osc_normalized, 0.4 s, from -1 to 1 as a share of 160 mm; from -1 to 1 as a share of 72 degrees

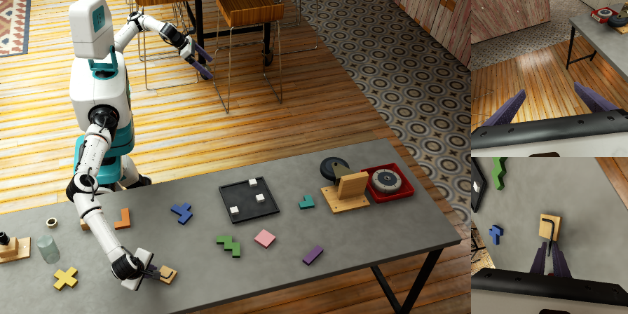R 164 -690 877, 23 45 -86, -53 -68 -50, 16. L 515 226 1085, 66 -9 -74, -14 -99 0, 128. Base. Camera 290 -1641 2342, 13 70 -70, 98 -18 0

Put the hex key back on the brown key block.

[-0.054, -0.066, 0.205, 0.000, 0.000, 0.000, 0.13, 0.000, 0.000, 0.000, 0.000, 0.000, 0.000, -1.00, 0.000, 0.000, 0.000]
